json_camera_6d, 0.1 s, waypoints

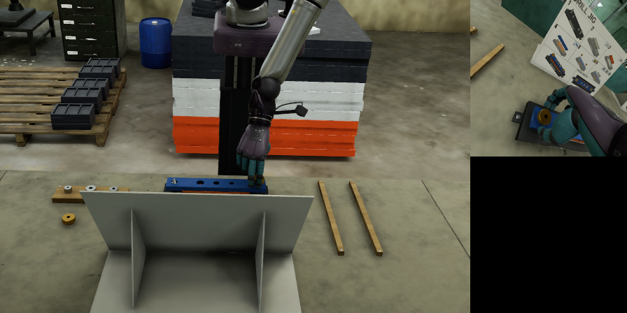R 58 56 1314, -6 86 50, -22 48 -85, 42, tips 15 19 124, 24 75 125, 7 76 125, -10 41 66, -21 39 60. Base. Camera 771, 4 -87 -49
{"arm": {"position": [0.058, 0.056, 1.314], "rotation": [0.973, 0.158, -0.166, -0.222, 0.477, -0.850], "gripper": 0.042, "thumb": [0.015, 0.019, 0.124], "index": [0.024, 0.075, 0.125], "middle": [0.007, 0.076, 0.125], "ring": [-0.010, 0.041, 0.066], "little": [-0.021, 0.039, 0.060]}, "base": [0.000, 0.000, 0.000]}

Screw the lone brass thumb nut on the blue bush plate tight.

{"arm": {"position": [0.060, 0.054, 1.316], "rotation": [0.971, -0.085, 0.221, 0.234, 0.489, -0.840], "gripper": 0.042, "thumb": [0.015, 0.019, 0.124], "index": [0.024, 0.075, 0.125], "middle": [0.007, 0.076, 0.125], "ring": [-0.010, 0.041, 0.066], "little": [-0.021, 0.039, 0.060]}, "base": [0.000, 0.000, 0.000]}
